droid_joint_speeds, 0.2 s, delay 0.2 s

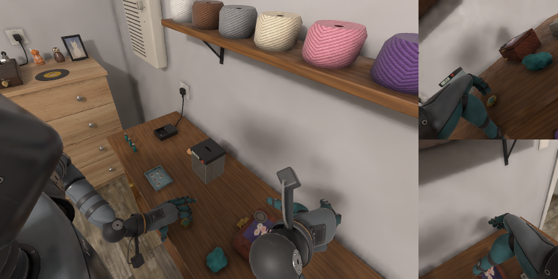R joints 44 32 -34 133 18 -99 110, 491 -91 294, 53 58 -63, 73 -68 -1, 96, tips 15 -12 123, 21 106 124, 4 106 125, -13 107 122, -28 104 102. L joints 5 63 -75 128 127 62 -78, 325 160 20, 46 -5 -88, -88 11 -47, 94, tips 18 31 114, 21 -78 125, 4 -78 125, -15 -128 112, -33 -115 94. Torso joints 707. Camera 175 -159 687, 49 59 -64, 78 -62 2

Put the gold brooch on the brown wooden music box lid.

[0.00, 0.00, 0.00, 0.00, 0.00, 0.00, 0.00, 0.00, 0.000, 0.000, 0.000, 0.000, 0.000, 0.000, 0.000, 0.000, 0.000, 0.000, 0.000, 0.000, 0.000, 0.000, 0.000, -0.06, -0.02, -0.03, -0.05, -0.10, 0.02, 0.06, 0.02, 0.000, 0.000, 0.000, 0.000, 0.000, 0.000, 0.000, 0.000, 0.000, 0.000, 0.000, 0.000, 0.000, 0.000, 0.000, 0.000]
